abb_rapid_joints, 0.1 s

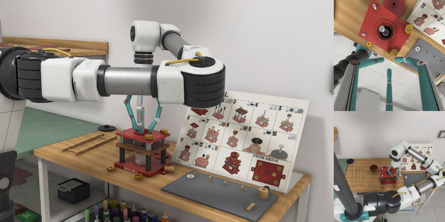R joints 92 74 -72 124 -79 107 -34, 346 -286 168, -5 -2 -100, -7 -100 2, 36, tips 0 -25 199, 22 12 200, -21 12 199. Torso joints 328. Base. Camera -531 -906 471, 83 50 -22, 52 -85 2
MoveAbsJ [92.4,74.2,-71.6,124.3,-78.7,107.2,-34.1], vmax, fine, tool0;
g_MoveTo 36.3;
Set_thumb [0.0,-24.6,199.3];
Set_index [21.5,12.3,199.6];
Set_middle [-21.1,11.9,199.1];
Set_torso [327.6];
Set_base [0.0,0.0,0.0];

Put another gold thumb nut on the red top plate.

MoveAbsJ [90.8,74.7,-69.7,126.0,-79.2,107.3,-61.1], vmax, fine, tool0;
g_MoveTo 36.1;
Set_thumb [0.0,-24.2,198.6];
Set_index [21.5,12.0,198.9];
Set_middle [-21.1,11.4,199.0];
